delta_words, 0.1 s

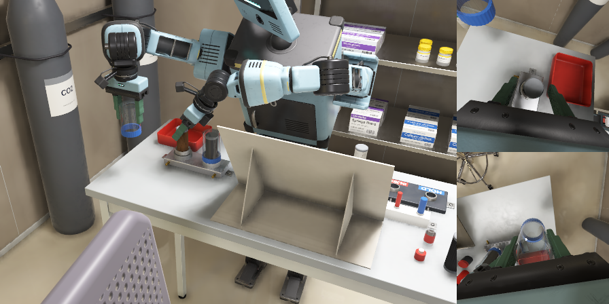R -271 619 1217, -1 100 0, -92 -1 40, 56. L -130 701 1286, -53 82 23, 39 0 92, 64. Base. Camera 1693, 1 52 86, 100 -2 0

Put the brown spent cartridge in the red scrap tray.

R up 1 close 10 L left 1 down 2 tipaway 0 B500500500
